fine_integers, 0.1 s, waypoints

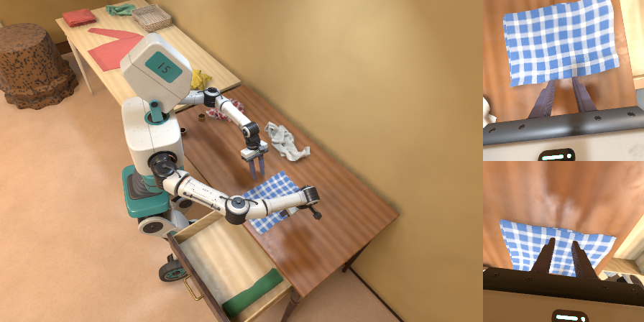R 536 -390 847, -10 33 -94, -95 -30 0, 38. L 486 -159 857, 9 -32 -94, -96 -28 0, 39. Base. Camera 51 -1027 2118, 23 60 -77, 94 -33 3
53599,-38950,84735,-23384,17125,4186,3788,48617,-15874,85741,23230,-17487,4007,3921,0,0,0

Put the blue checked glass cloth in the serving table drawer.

54225,-38172,82543,-23508,16927,4124,3788,48641,-16997,83788,23438,-17392,3955,3922,20,0,-1
